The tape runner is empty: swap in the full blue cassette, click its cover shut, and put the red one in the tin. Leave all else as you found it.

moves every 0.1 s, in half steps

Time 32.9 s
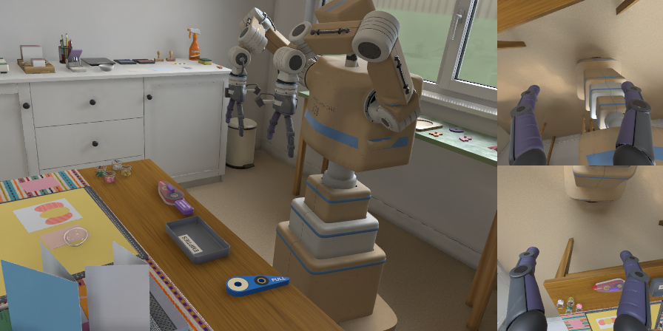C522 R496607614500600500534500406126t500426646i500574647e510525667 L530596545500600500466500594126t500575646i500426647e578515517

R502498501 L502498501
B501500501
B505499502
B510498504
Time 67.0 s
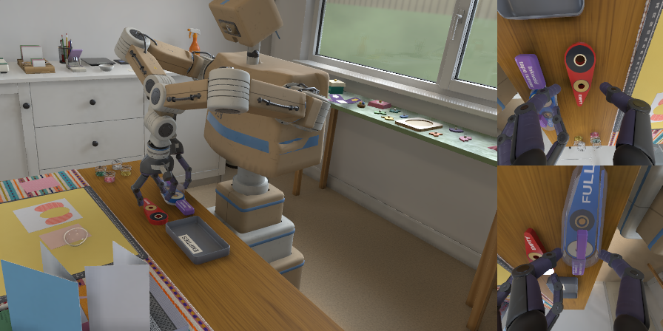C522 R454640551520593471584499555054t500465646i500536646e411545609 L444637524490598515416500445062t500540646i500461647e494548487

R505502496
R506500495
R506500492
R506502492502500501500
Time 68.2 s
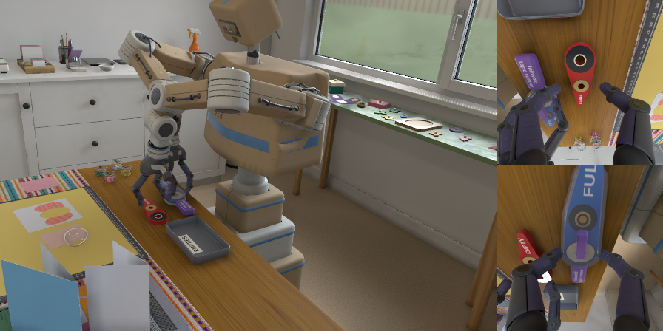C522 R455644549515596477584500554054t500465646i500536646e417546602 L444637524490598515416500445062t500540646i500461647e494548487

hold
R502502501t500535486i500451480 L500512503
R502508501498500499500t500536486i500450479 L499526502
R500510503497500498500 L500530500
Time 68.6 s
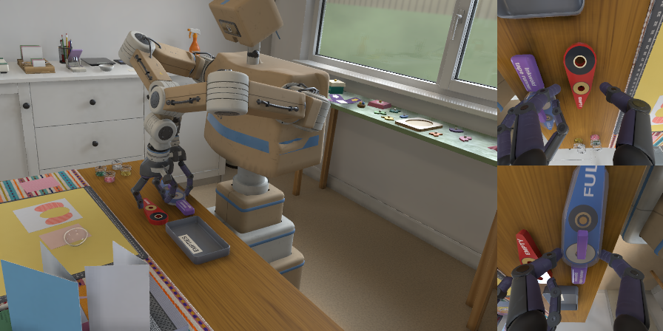C522 R455645549516596477584500554054t500466645i500537646e416546602 L444640524490598515416500445062t500540646i500461647e493550487

R500512503 L502530501
R500516503498500499500 L502524501
R500518503498500499500t500534488i500449478 L502516501
L502508501
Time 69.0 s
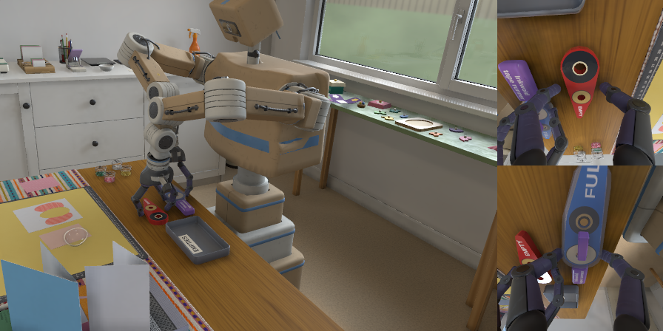C522 R455645549517595474584499554054t500466645i500537646e415548603 L444646524491598515416500445062t500540646i500461647e492554487

L502502501
R503508502503500502500
R503500502505500504500
R503498502
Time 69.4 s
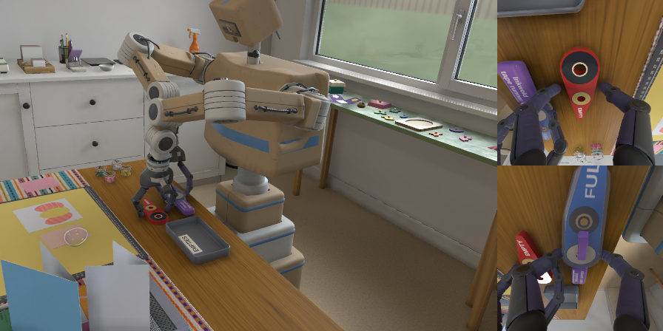C522 R455645549516596476584499554054t500466645i500537646e415547602 L444646524491598515416500445062t500540646i500461646e492554487

R503498502502500501500 L502498501
hold
hold
Rt500518496i500471493 Lt500495500i500505500
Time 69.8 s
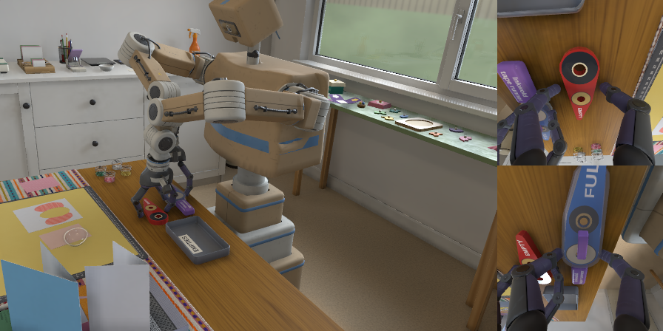C522 R455645549516596477584499554054t500466645i500537646e416547602 L444646524491598515416500445062t500540646i500461646e492554487

Rt500501500i500499500
Rt500498500i500502500 Lt500495500
Rt500497500i500504500 Lt500495500i500505500
Rt500489500i500510500 Lt500495500i500505500
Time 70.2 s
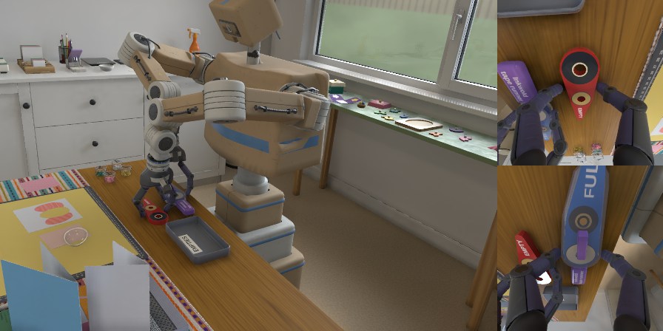C522 R455645549516596477584499554061t500462645i500540646e416547602 L444646524491598515416500445051t500533646i500465646e492554487

Rt500487500i500511500 Lt500495500
Rt500491500i500506500 Lt500495500i500505500
Rt500497500i500501500 Lt500495500i500505500
Lt500495500i500505500
Lt500497499i500505499
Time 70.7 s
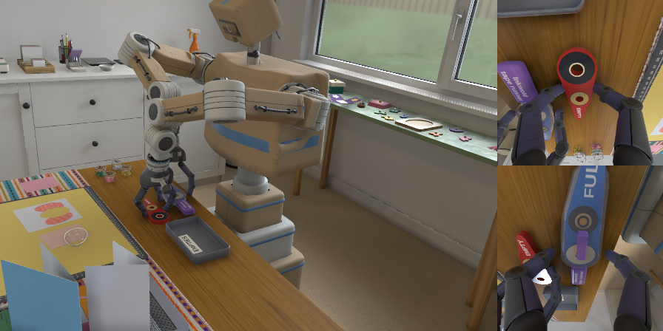C522 R455645549516596477584499554079t500452645i500548646e416547602 L444646524491598515416500445042t500527646i500468646e492554487

Lt500491497i500515496
Lt500485495i500525493
R500488503 L502490501t500483494i500526492
R500472503 L502476501t500482494i500526492
R497446508e500460520 L507456498i500526492
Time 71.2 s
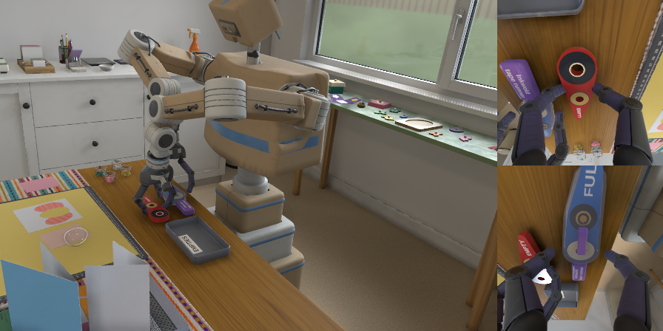C522 R455641550516596477584499554079t500452645i500547646e416545603 L444643524490598514416500445039t500526646i500470646e492553487

R490416520e498438540 L516438489
R479404539e488436563 L535446469500504500500
R465408561e478442588 L560474442498510499500
R460420568e477452595 L576496427500512497500
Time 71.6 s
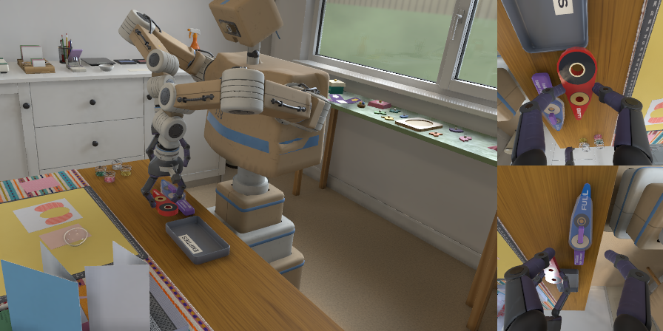C522 R449622559516596476584500554079t500452645i500547646e413532616 L454635515491599514414499449039t500526646i500470646e501546480

R461432563e484462590 L584500420501512498500
R473450547 L583502422500512500500
R485466531 L583502422500514500500e585500458
R493482517 L574502430500512497500
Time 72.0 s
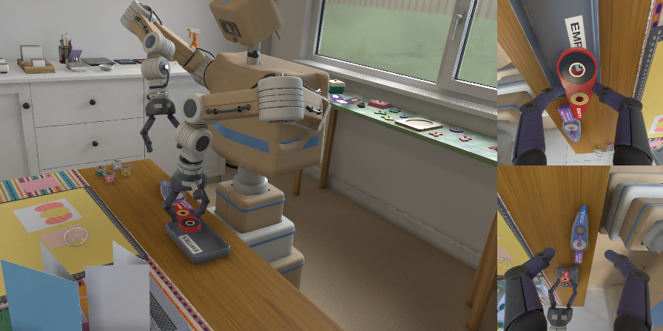C522 R443613567516596476584499554079t500452645i500547646e411525631 L471636498492598516410500457039t500526646i500470646e521546468

R494490508 L561500441500510497500
R496496505 L544500458498506499500
L528500476498504499500
L513498489
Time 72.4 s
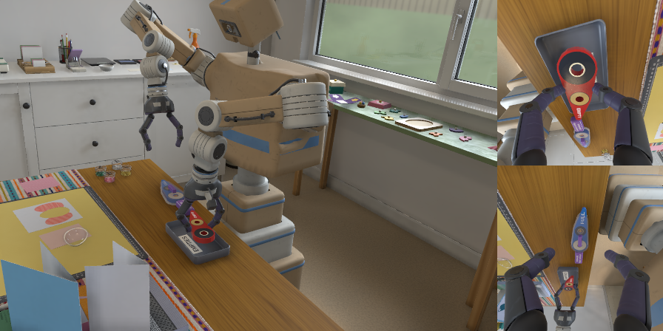C522 R443612568516596477584499554079t500452645i500547646e411525633 L480636490493598516408500461039t500526646i500470646e532547464

L506498495
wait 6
L500496503
hold
hold
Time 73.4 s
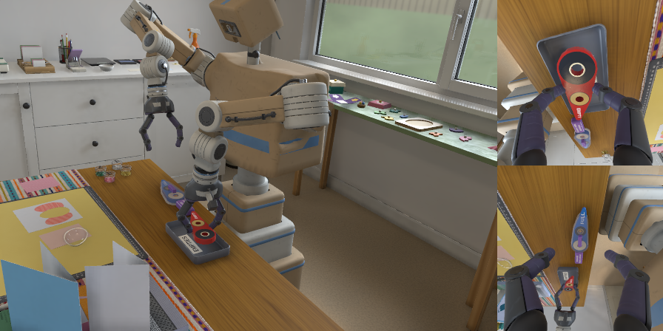C522 R443612568516596477584499554079t500452645i500547646e411525633 L480636489494599516408500461039t500526646i500470646e533547464

hold
L499508502502502501500
L496520499
L497528498502502501500
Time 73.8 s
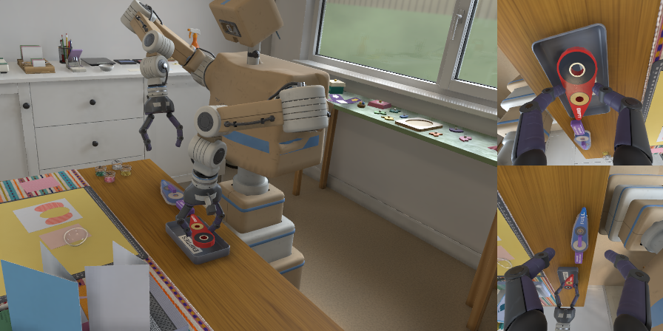C522 R443612568516596477584499554079t500452645i500547646e411525633 L479640489494598517407500462039t500526646i500470646e532549464

L499528502
L502524504
L500516503
L500508503
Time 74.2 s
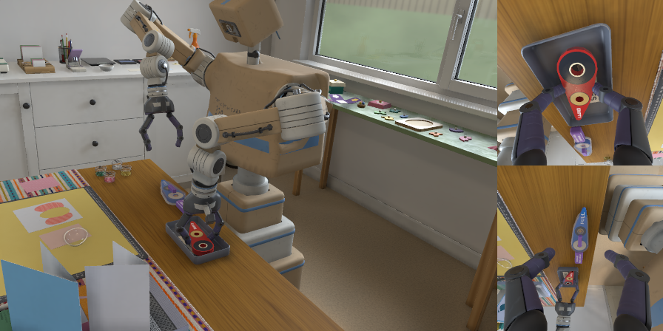C522 R443612568516596477584499554079t500452645i500547646e411525633 L479645489493598517407500463039t500526646i500470646e531552463

hold
hold
Lt500487496i500520495
Lt500495499i500507499
Lt500501500i500499500
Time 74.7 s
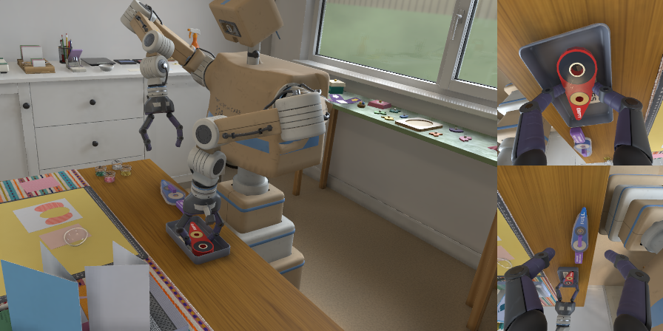C522 R443612568516596477584499554079t500452645i500547646e411525633 L479645489493598517407500463041t500527646i500469646e531552463

Lt500503500i500497500
Lt500503500
hold
L502494501
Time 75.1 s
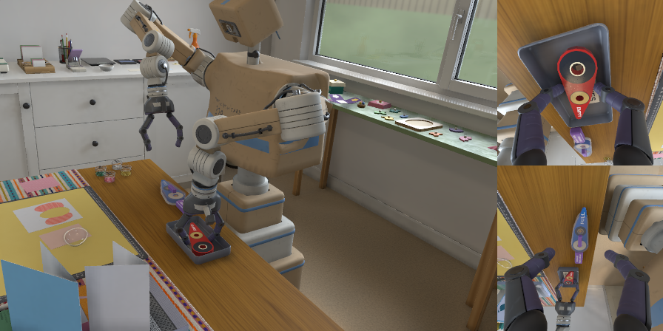C522 R443612568516596477584499554079t500452645i500547646e411525633 L479645489493598517407500463046t500530646i500467646e531552463

L502482501
L500464503t500502500i500501500
L502438504t500503500
L504416505e514452511
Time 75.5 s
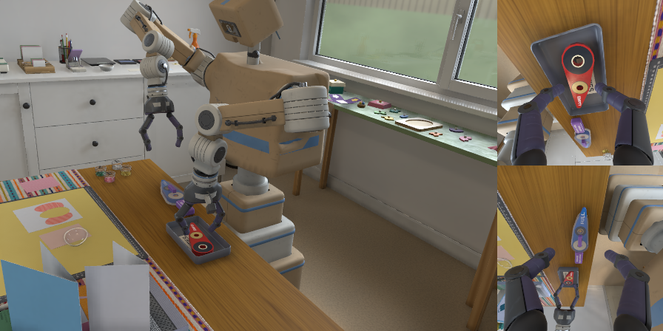C522 R443612568516596477584499554079t500452645i500547646e411525633 L479635489493598517407500463048t500532646i500467646e533549464

L513402512
L521396518
L524408518
L523424517
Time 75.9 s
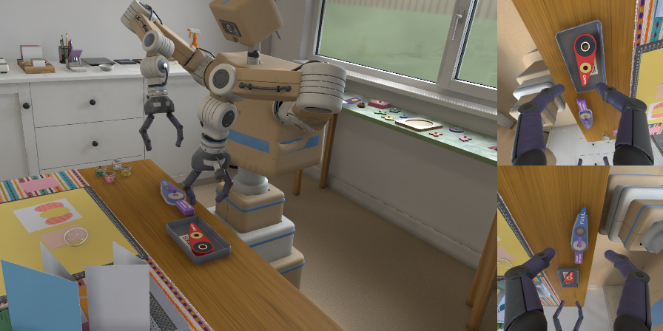C522 R443612568516596477584499554079t500452645i500547646e411525633 L483615492492598517407499463049t500533646i500468646e540538466

L516448512e513472512
L510468510e506474512
L505484506
hold
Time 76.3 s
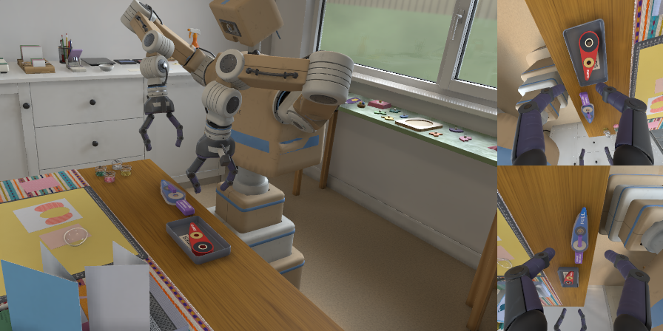C522 R443612568516596477584499554079t500452645i500547646e411525633 L485610493493598517407500463049t500533646i500468646e543533468

hold
hold
hold
hold
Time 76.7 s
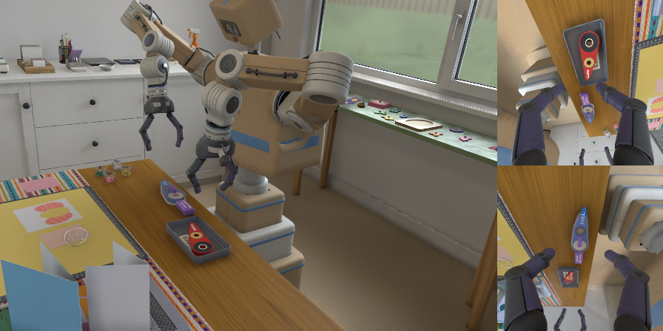C522 R443612568516596477584499554079t500452645i500547646e411525633 L485610493493598517407500463049t500533646i500468646e543533468

hold
hold
hold
hold
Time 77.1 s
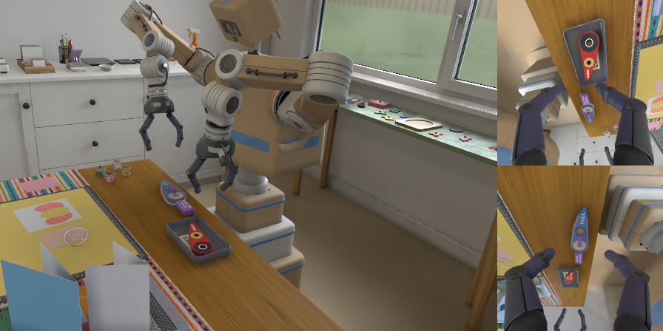C522 R443612568516596477584499554079t500452645i500547646e411525633 L485610493493598517407500463049t500533646i500468646e543533468

done
